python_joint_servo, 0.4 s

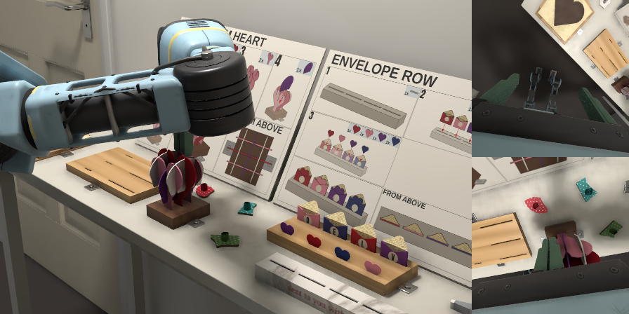R joints -1 101 36 119 100 -88 65, 409 -421 891, -1 1 -100, -49 -87 0, 1. L joints 158 15 -85 87 -56 104 -102, 431 25 1129, 0 0 -100, 0 -100 0, 110. Torso joints 322. Base. Camera -748 -885 1400, 88 28 -38, 30 -95 -1
right.servo_j([-0.015, 1.761, 0.631, 2.077, 1.740, -1.529, 1.128])
right.gripper.move(0.001)
left.servo_j([2.751, 0.257, -1.481, 1.518, -0.978, 1.818, -1.777])
left.gripper.move(0.110)
torso.move(0.322)
base.move(0.000, 0.000, 0.000)

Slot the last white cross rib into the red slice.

right.servo_j([-0.015, 1.756, 0.629, 2.080, 1.735, -1.529, 1.128])
right.gripper.move(0.016)
left.servo_j([2.751, 0.258, -1.481, 1.519, -0.978, 1.818, -1.776])
